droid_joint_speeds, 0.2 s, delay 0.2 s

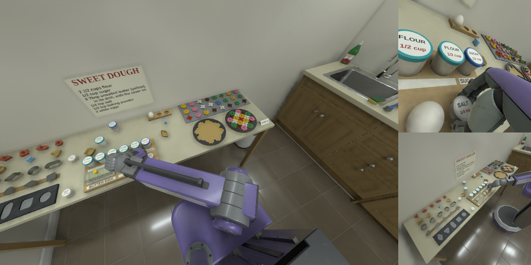R joints -45 80 52 -37 -83 99, 509 296 43, 0 1 -100, 66 -75 0, 35, tips 15 18 122, 24 68 123, 6 68 123, -8 30 72, -18 31 64. Torso joints 700. Base. Camera 21 139 811, 53 -27 -80, -45 -89 0

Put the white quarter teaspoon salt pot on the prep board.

[0.01, 0.00, 0.006, 0.00, -0.03, 0.03, 0.62, -0.001, -0.016, 0.000, 0.005, 0.005, 0.000, 0.000, 0.011, 0.000, 0.001, 0.000, 0.011, 0.000, 0.000, 0.000, 0.000, 0.000, 0.000, 0.00]
